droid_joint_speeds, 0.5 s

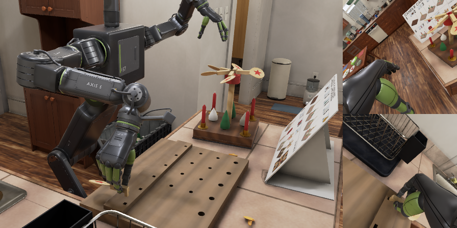R joints 113 78 -122 92 59 -91 107, 425 -586 87, 1 1 -100, -2 -100 -1, 1, tips 15 35 124, 16 57 125, 7 44 67, -10 40 59, -21 40 54. L joints 120 83 -71 125 96 -100 42, 340 338 321, 0 0 -100, -100 0 0, 96, tips 15 12 123, 21 -106 124, 4 -106 125, -13 -107 122, -28 -104 102. Torso joints 459. Base. Camera 813 -1186 563, -37 85 -37, 91 41 3

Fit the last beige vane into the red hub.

[0.17, -0.01, 0.21, 0.42, 0.03, -0.14, -0.37, 1.00, 0.000, 0.000, 0.000, 0.000, 0.000, 0.000, 0.000, 0.002, -0.006, 0.000, 0.002, -0.002, -0.001, 0.003, -0.003, 0.00, 0.00, 0.00, 0.00, 0.00, 0.00, 0.00, 0.00, 0.000, 0.000, 0.000, 0.000, 0.000, 0.000, 0.000, 0.000, 0.000, 0.000, 0.000, 0.000, 0.000, 0.000, 0.000, 0.000, 0.000, 0.000, 0.000]
